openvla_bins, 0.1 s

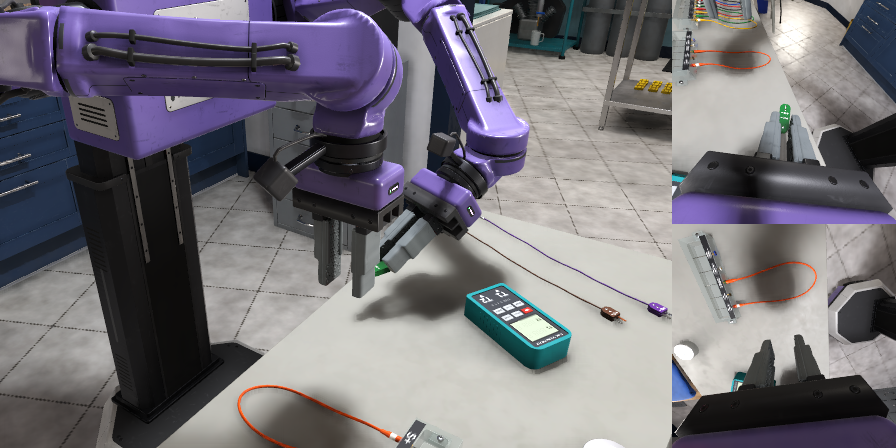R 10 52 590, 0 89 46, -83 -26 49, 30. L 68 41 752, -70 71 -12, -53 -40 75, 15. Camera 1267, 0 -88 -47

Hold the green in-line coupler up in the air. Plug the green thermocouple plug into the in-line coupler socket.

128 128 128 128 128 128 81 128 131 140 127 138 134 0
